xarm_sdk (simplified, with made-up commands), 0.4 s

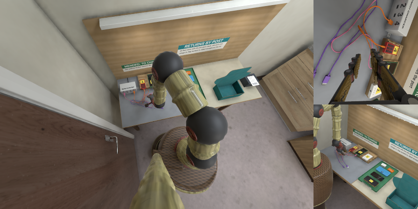R 456 323 98, 47 35 -81, 59 57 58, 27. Base. Camera 32 204 1054, 36 5 -93, 14 -99 0
arm.set_servo_cartesian([455.6, 322.6, 97.9, 144.4, 3.3, 131.7])
arm.set_gripper_position(171)
base.move(0.0, 0.0, 0.0)

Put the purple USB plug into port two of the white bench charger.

arm.set_servo_cartesian([447.9, 246.7, 89.3, 158.8, -5.0, 106.3])
base.move(0.1, 0.0, 0.0)
